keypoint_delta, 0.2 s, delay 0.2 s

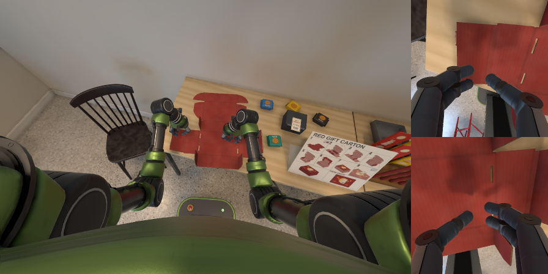R 153 822 389, 18 98 -2, 98 -18 -7, 17, tips 0 -18 145, 12 16 147, -12 16 146. L -143 792 418, -12 99 1, 99 12 -7, 17, tips 0 18 146, 12 -17 146, -12 -16 147. Base. Camera 1700, 0 90 44, 100 0 0

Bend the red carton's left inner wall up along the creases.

R515542494438495505455511503t500497500i500505500m500504500 L417514509584483494570510495t500503500i500496500m500496500 B500500500
